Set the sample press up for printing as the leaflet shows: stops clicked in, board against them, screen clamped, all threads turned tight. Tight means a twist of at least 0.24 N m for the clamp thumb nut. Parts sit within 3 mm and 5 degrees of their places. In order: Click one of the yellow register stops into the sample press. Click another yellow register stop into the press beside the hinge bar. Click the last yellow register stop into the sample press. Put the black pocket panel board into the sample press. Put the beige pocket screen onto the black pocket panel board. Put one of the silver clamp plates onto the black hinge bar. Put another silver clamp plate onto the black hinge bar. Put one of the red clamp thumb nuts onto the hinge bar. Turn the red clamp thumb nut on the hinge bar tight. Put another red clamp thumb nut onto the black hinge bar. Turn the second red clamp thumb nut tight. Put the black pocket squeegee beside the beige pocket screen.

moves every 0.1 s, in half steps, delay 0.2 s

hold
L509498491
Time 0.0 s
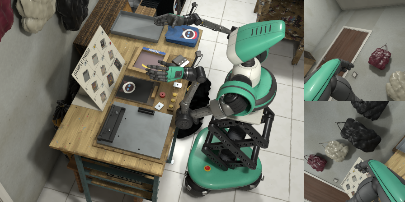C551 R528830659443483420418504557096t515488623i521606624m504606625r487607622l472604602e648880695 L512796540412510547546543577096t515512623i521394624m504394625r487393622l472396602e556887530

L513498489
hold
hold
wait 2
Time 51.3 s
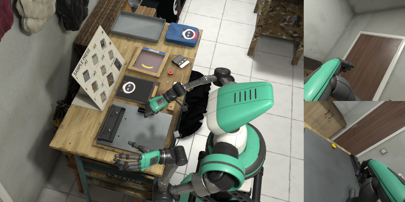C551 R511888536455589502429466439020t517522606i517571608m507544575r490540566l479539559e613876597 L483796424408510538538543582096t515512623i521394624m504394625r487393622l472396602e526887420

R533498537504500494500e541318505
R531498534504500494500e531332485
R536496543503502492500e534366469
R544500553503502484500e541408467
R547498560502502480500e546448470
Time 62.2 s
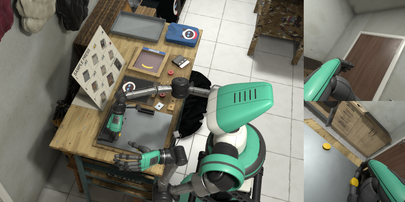C551 R468900508498600498478498402010t517529606i518563608m507545563r490542556l478541551e549859559 L483796424408510538538543582096t515512623i521394624m504394625r487393622l472396602e526887420

hold
hold
R500506500
R502510500
R502512500
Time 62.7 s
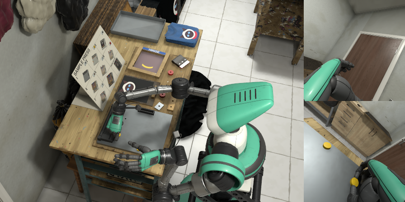C551 R468901508498600498478498402010t517529606i519563608m507545563r490542556l478541551e549860559 L483796424408510538538543582096t515512623i521394624m504394625r487393622l472396602e526887420

R500514500
R500512498t501504498
R500514498
hold
R500510500t500503499i500494498
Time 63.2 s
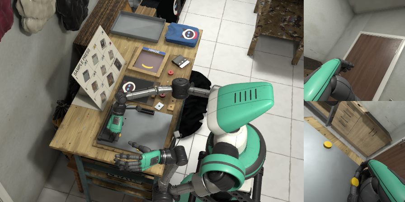C551 R468902508498600498478498402010t517529606i519564608m507545563r490542556l478541551e550860559 L484796424408510538538543582096t515512623i521394624m504394625r487393622l472396602e526887420

R500504500t500501500i500498500
R500500500t499499500i500501500
Rt499498500i500501500
R500500500t499497501i500502500
Rt500497501i500502500
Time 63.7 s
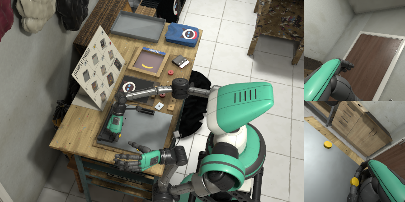C551 R469902508498600499478498402011t517529606i518565608m507545563r490542556l478541551e550860559 L483796424408510538538543582096t515512623i521394624m504394625r487393622l472396602e526887420

R500496500t500494500i500506500m500500502r500499501l500499501
R500486500t500494501i499507500m500499505r500497503l500499504
R500474500t500496500i499505500m500498507r500499506l500499503
R500468502i499502500m500499507r500499505l501499506
R500468504502500498500t500503500i500497500m499500507r500500507l501499506
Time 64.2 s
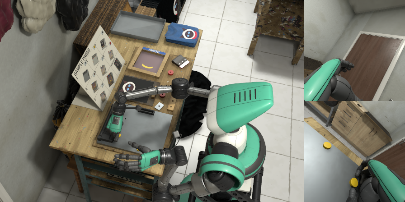C551 R468901508498600498478498403021t517522607i518571608m507544566r490540558l478540553e549860559 L483796424408510538538543582096t515512623i521394624m504394625r487393622l472396602e526887420

R500478506t500505500i500495500
R500488504502500498500i500495500m500500502
Ri500495500
Rt500502500i500495500
R500498500i501495500
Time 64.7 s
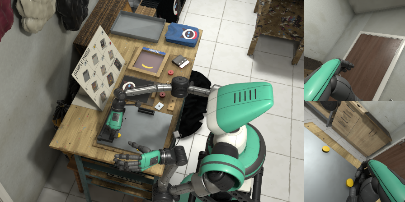C551 R468895509500600500478500402015t517526606i517567608m506543574r490540566l479539560e549857559 L483796424408510538538543582096t515512623i521394624m504394625r487393622l472396602e526887420

Rt501503500i501495500
Rt501503500i501495500
R500500500t500504500i500495500
Rt500504500i500495500
Rt500504500i500495500
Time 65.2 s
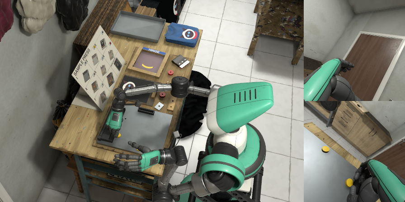C551 R468895509500600500478500402007t518529607i518560608m506543574r490540566l479539560e549857559 L483796424408510538538543582096t515512623i521394624m504394625r487393622l472396602e526887420

Rt500504500i501495500
Rt500504500i501495500
Rt500503500
Rt500503500
R500502500t500503500
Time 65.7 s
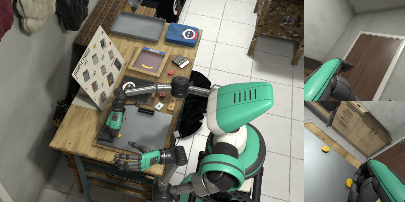C551 R468895509500600500478500402000t517536607i519552608m506543574r490540566l479539560e549857559 L483796424408510538538543582096t515512623i521394624m504394625r487393622l472396602e526887420

R500514500t500505500
R500528500t500505499
R502528502t500501499i500499499
R502522502t500502498i500497498m500500499r500500498l500500498
R502516504m500500497r500500497l500500497
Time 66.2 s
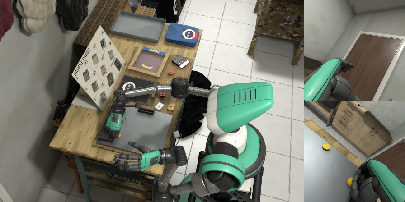C551 R468899509500600500478500402000t517540607i519552609m506543574r490540566l479539560e549858559 L483796424408510538538543582096t515512623i521394624m504394625r487393622l472396602e526887420

R502518506t501505497i501495497r500500497
R501524508502500498500t502512493i502489493m500500497r500500497l500500497
R499526508t503518489i504484489m500500497r500500497
R501526508t503518489m500500497r500500497l501501498
Rm500500497r500500497l501501498
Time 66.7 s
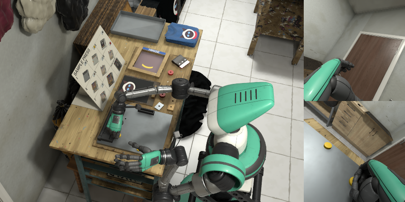C551 R469900509500600499478499402000t517541605i520551606m507543571r490540562l479539556e549860559 L484796424408510538538543582096t515512623i521394624m504394625r487393622l472396602e526887420

Rm500500497l501501498
R499526508m500500497r500501497l500500498
Rm500500497l500500498
hold
R497526510m500501498r500501499l500501499
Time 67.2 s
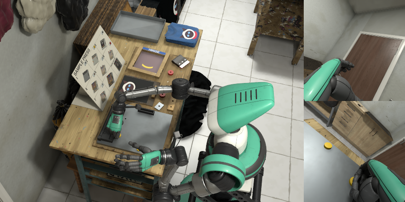C551 R469900509500600499478499402000t517541605i520551606m507544566r490540559l479540553e549860559 L484796424408510538538543582096t515512623i521394624m504394625r487393622l472396602e526887420

R495526510l500501499
Rr499501499
R497526510m500501499r499501499
hold
Rr500501499
hold
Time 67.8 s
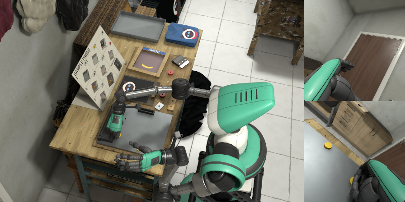C551 R469900509500600499478499402000t517541605i520551606m507545563r490542556l478541551e549860558 L484796424408510538538543582096t515512623i521394624m504394625r487393622l472396602e526887420

hold
R495526510r500501500
R493526511
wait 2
R497522510502502498500i504484489
R501522510
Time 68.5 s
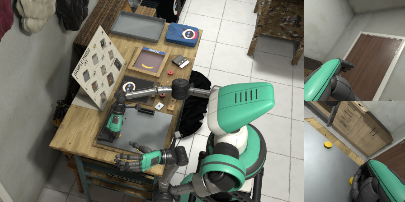C551 R468901509499600500479499402000t517541605i519551606m507545563r490543556l479542551e549860558 L484796424408510538538543582096t515512623i521394624m504394625r487393622l472396602e526887420

hold
hold
hold
R498498504e498490498
R502478504500504496500t503517489e501482508
